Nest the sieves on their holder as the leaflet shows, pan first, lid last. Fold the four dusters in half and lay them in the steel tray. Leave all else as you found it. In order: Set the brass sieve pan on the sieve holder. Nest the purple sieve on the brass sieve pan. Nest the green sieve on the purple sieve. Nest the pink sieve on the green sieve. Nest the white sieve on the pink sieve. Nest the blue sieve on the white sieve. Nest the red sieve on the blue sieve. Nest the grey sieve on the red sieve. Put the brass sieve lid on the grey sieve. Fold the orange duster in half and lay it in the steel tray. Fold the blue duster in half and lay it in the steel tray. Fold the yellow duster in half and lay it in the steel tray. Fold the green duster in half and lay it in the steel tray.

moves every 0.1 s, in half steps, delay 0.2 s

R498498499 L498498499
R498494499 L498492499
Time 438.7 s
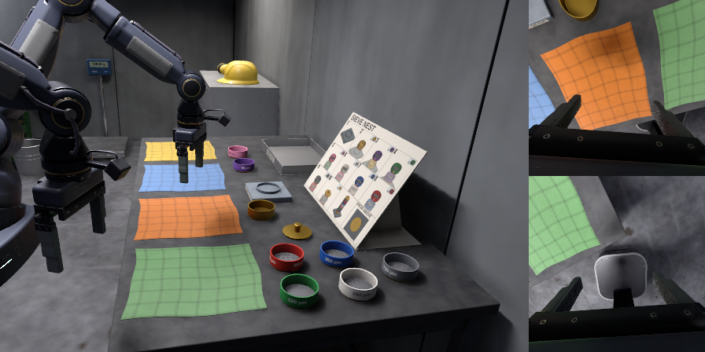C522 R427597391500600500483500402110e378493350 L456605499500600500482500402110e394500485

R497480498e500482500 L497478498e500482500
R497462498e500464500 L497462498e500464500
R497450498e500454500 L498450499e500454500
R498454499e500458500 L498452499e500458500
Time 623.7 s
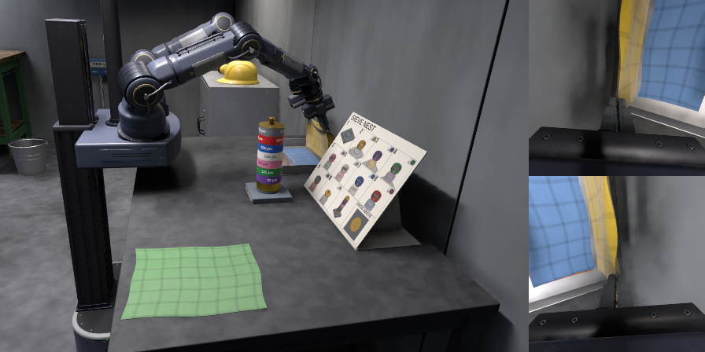C522 R565605626543590509588456520002e484523573 L554605671543590510412544480002e459517671

hold
hold
hold
R496498499
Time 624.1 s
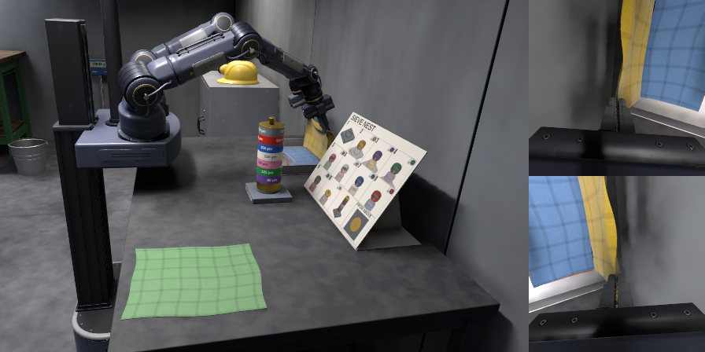C522 R565605626543590509588456520002e484523573 L554605671543590510412544480002e459517671

hold
hold
hold
hold
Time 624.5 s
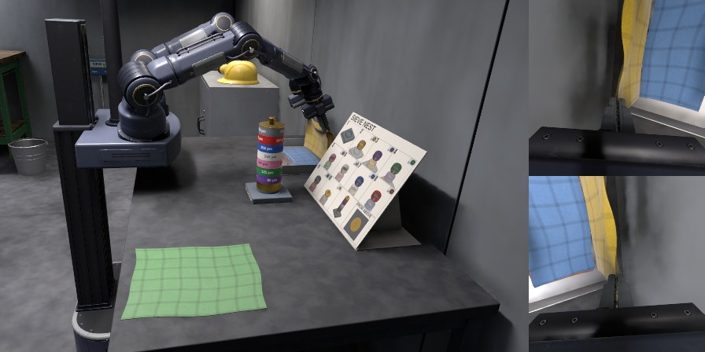C522 R564605626543590509588456519002e484523573 L554605671543590510412544480002e459517671

hold
hold
hold
hold
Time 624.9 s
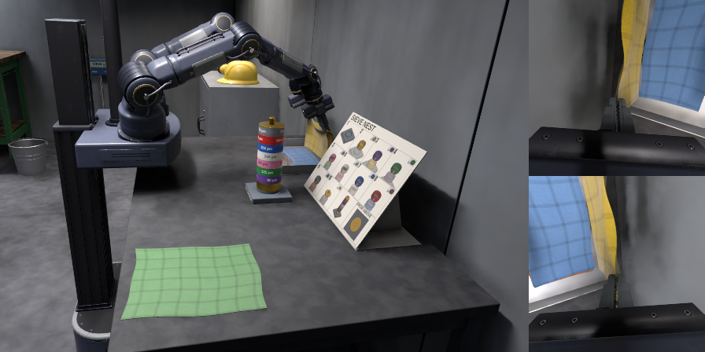C522 R564605626543590509588456520002e484523573 L554605671543590510412544480002e459517671

hold
hold
hold
hold
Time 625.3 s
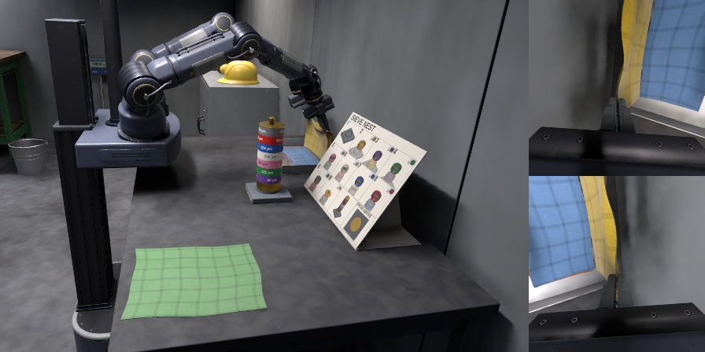C522 R564605626543590509588456520002e484523573 L554605671543590510412544480002e459517671

hold
hold
hold
hold
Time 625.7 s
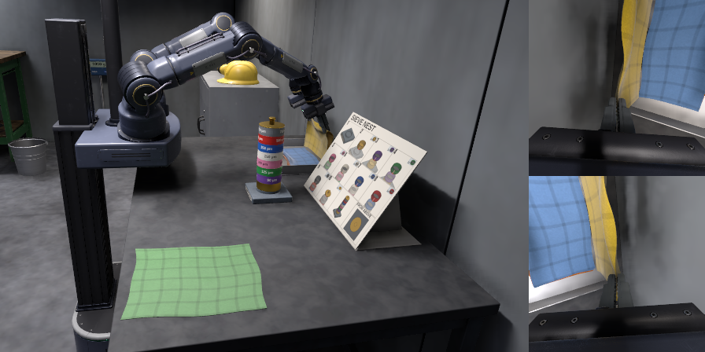C522 R564605626543590509588456520002e484523573 L554605671543590510412544480002e459517671

hold
hold
hold
R496500499 L496502499
